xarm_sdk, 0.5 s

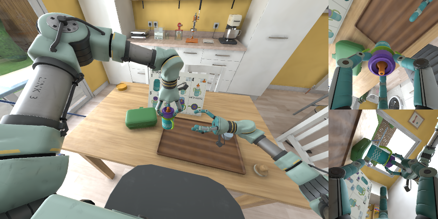R 494 -67 174, -3 100 0, 0 0 100, 93, tips 0 -55 146, 47 27 147, -47 27 147. L 495 77 223, 0 0 -100, -32 -95 0, 55, tips 0 33 145, 33 -19 146, -30 -19 145. Base. Camera 107 16 609, 71 15 -69, 21 -98 0
right.set_servo_cartesian([493.5, -67.5, 174.4, 90.0, 0.2, -178.0])
right.set_gripper_position(557)
right.move_thumb(0.0, -54.7, 146.4)
right.move_index(47.3, 27.0, 146.7)
right.move_middle(-47.0, 27.3, 146.7)
left.set_servo_cartesian([495.1, 77.0, 223.2, -180.0, 0.0, -18.7])
left.set_gripper_position(330)
left.move_thumb(0.0, 32.6, 145.4)
left.move_index(33.5, -18.7, 146.0)
left.move_middle(-30.4, -18.6, 145.5)
base.move(0.0, 0.0, 0.0)

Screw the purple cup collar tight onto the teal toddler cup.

right.set_servo_cartesian([493.4, -67.6, 174.3, 90.1, 0.2, -178.0])
right.set_gripper_position(558)
right.move_thumb(0.0, -54.4, 146.3)
right.move_index(47.6, 27.1, 146.7)
right.move_middle(-47.3, 27.5, 146.7)
left.set_servo_cartesian([481.3, 88.7, 273.1, -179.9, 0.0, 56.4])
left.set_gripper_position(240)
left.move_thumb(-1.0, 9.0, 136.4)
left.move_index(0.4, -2.2, 131.8)
left.move_middle(1.6, -0.9, 130.3)
base.move(-0.1, -0.1, 0.0)
